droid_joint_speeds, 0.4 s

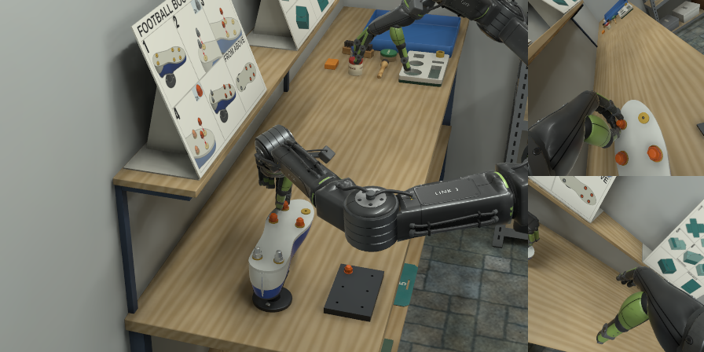R joints 102 52 -66 112 -103 99 -124, 470 -213 360, 0 0 -100, 100 0 0, 96, tips 15 -12 123, 21 106 124, 4 106 125, -13 107 122, -28 104 102. L joints 81 35 -80 74 102 -61 -37, 582 118 141, 2 0 -100, -34 94 -1, 0, tips 9 -39 122, 24 -60 126, 6 -49 123, -10 -43 56, -22 -42 51. Torso joints 406. Base. Camera 20 1531 1074, 34 -80 -49, -92 -39 0

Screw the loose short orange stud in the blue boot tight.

[0.00, 0.00, 0.00, 0.01, 0.00, 0.00, 0.01, 0.00, 0.000, 0.000, 0.000, 0.000, 0.000, 0.000, 0.000, 0.000, 0.000, 0.000, 0.000, 0.000, 0.000, 0.000, 0.000, -0.01, -0.04, 0.04, -0.10, 0.07, -0.09, -0.18, 1.00, 0.014, -0.004, -0.001, 0.003, -0.007, 0.005, -0.003, 0.017, -0.008, 0.000, 0.000, 0.000, 0.000, 0.000, 0.000, 0.000, 0.001, 0.000, -0.002]
